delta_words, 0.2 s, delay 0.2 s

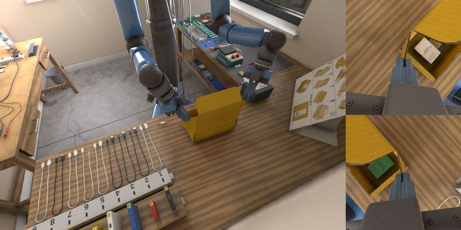R 19 501 382, 49 86 -11, -20 -1 -98, 2. L 285 501 481, -30 86 -41, -80 1 60, 2. Base. Camera 688, -5 78 62, 100 6 0

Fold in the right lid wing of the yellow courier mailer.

R right 6 down 3 away 23 tipnear 2 cw 22 tipright 2 close 2 L left 20 down 3 away 14 tipnear 3 ccw 23 close 2 B500500500
